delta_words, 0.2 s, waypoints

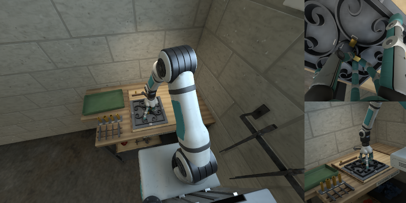R -8 797 522, 0 100 0, 98 0 -19, 14, tips 0 -15 147, 107 -35 134, 10 14 146, -7 10 145, -103 -33 138. Base. Camera 854, 0 80 60, 100 0 0

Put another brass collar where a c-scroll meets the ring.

R right 0 close 2t500501500i501500500m499499500r500500500l501500500
